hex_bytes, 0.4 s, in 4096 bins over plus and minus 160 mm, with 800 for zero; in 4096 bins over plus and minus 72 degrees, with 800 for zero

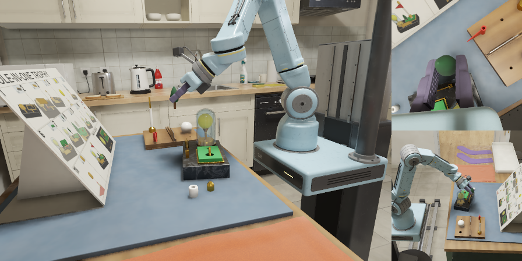R -58 94 704, -75 64 13, 17 0 99, 23. Base. Camera 279, -1 27 96, 100 4 0

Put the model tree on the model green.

50F5835CC8A6809771D18800800800
